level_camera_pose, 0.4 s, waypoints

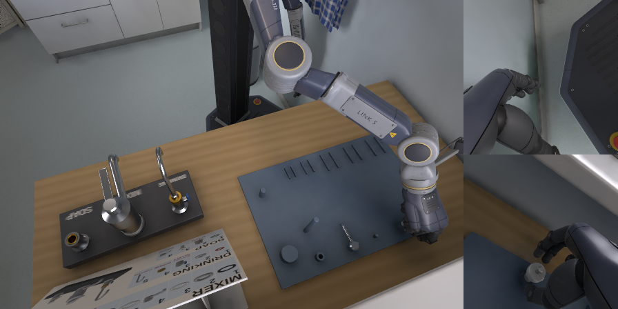R 439 640 185, 13 99 5, 34 0 -94, 40, tips 15 20 124, 24 75 125, 6 74 125, -10 40 66, -21 39 60. L 309 1070 1046, -37 87 32, -67 -49 56, 96, tips 15 12 123, 21 -106 124, 4 -106 125, -13 -107 122, -28 -104 102. Base. Camera 1505, 0 86 50, 100 0 0
R610660296513599505534500406040t500500500i500500500m500500500r500500500l500500500 L577767511463587532433451556096t500500500i500500500m500500500r500500500l500500500 B500500500

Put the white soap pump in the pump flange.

R610661296513599505534500406034t500504500i500496500m500495500r500500499 L577767511463587531433451557096
